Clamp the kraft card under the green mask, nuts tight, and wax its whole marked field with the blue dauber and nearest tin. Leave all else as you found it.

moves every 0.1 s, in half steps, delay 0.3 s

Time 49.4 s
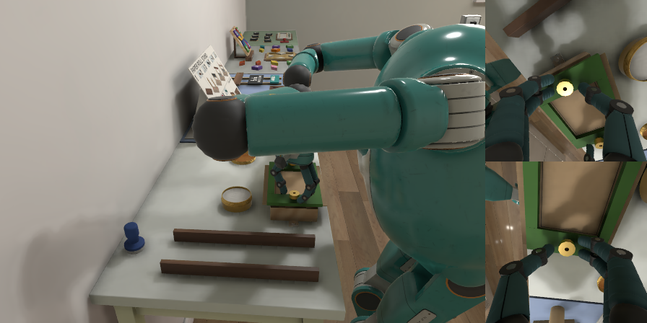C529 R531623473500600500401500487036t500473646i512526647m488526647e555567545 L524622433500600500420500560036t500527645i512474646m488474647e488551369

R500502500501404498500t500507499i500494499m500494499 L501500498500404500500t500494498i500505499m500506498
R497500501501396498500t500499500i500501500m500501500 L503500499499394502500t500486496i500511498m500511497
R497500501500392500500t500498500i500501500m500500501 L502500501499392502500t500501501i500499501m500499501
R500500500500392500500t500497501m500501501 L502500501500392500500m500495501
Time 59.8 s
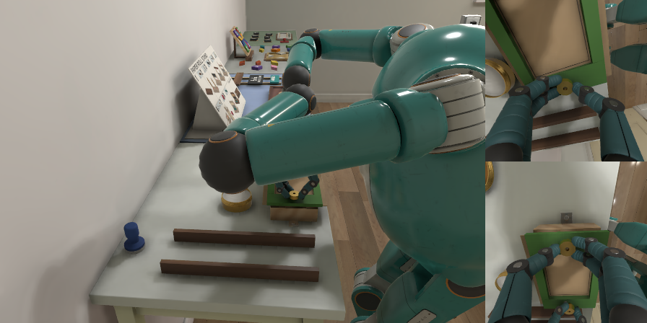C529 R531624473500600500596500473015t500483645i512516646m488515646e553557545 L525622433500600499579500439015t500517645i512486646m488483646e489564368

R503500499498610499500t500519492i500486495 L497498503503610499500
R503500499497610501500 L497498503501610498500
R503500497499610502500e500510500 L497498503500608500500i500506498
R502500496500608500500t500518492i500487495m500489496 L497498503502608501500
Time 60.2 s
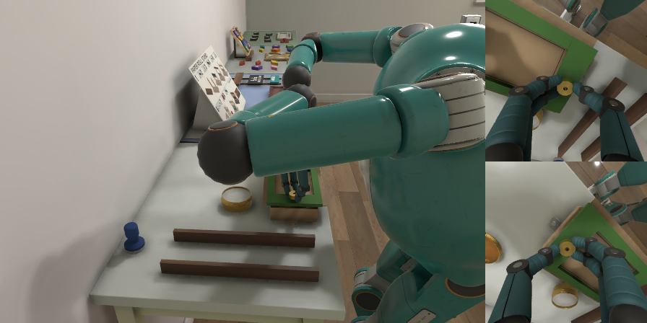C529 R531624474500600500547500412015t500483645i512516646m488515646e554560545 L524622432500600500510500401015t500517646i512486645m488483646e489560367

R502500496500608500500 L498498504503610499500
R502500496497608501500 L498498505501610498500
R502500496497610501500 L498498505501610498500
R501500498499610502500 L500498504503610499500
